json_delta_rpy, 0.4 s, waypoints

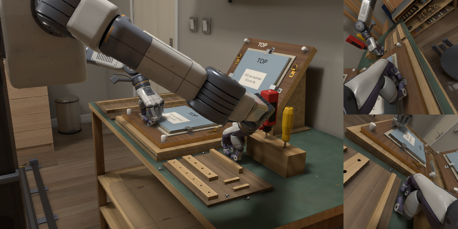R 573 -102 2, 0 0 -100, 10 100 0, 6, tips 18 32 106, 18 62 108, 6 44 74, -10 40 66, -21 39 59. L 413 195 54, 4 0 -100, -17 98 -1, 2, tips 17 -33 106, 19 -56 108, 6 -44 72, -10 -40 64, -21 -39 57. Base. Camera -82 -974 493, 43 85 -30, 89 -45 0

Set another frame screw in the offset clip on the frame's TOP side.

{"right": {"position": {"x": 0.0, "y": 0.0, "z": -6.0}, "rotation": {"roll": 0.0, "pitch": -0.1, "yaw": -0.2}, "grip": 0.00, "thumb": {"thumb_x": 0.0, "thumb_y": 5.0, "thumb_z": 0.0}, "index": {"index_x": 1.0, "index_y": -5.9, "index_z": 0.1}, "middle": {"middle_x": -0.1, "middle_y": 0.2, "middle_z": -0.4}, "ring": {"ring_x": 0.0, "ring_y": 0.1, "ring_z": 0.2}, "little": {"little_x": 0.7, "little_y": 0.1, "little_z": -0.6}}, "left": {"position": {"x": 3.2, "y": -2.8, "z": 25.8}, "rotation": {"roll": -0.4, "pitch": 0.2, "yaw": 0.5}, "grip": 0.06, "thumb": {"thumb_x": 0.0, "thumb_y": 0.5, "thumb_z": 0.0}, "index": {"index_x": -0.8, "index_y": -6.1, "index_z": 0.1}, "middle": {"middle_x": 0.0, "middle_y": 0.0, "middle_z": 2.0}, "ring": {"ring_x": 0.0, "ring_y": 0.0, "ring_z": 2.2}, "little": {"little_x": 0.0, "little_y": 0.0, "little_z": 1.0}}, "base": {"forward": 0.0, "left": -0.1, "turn_left": 0.0}}
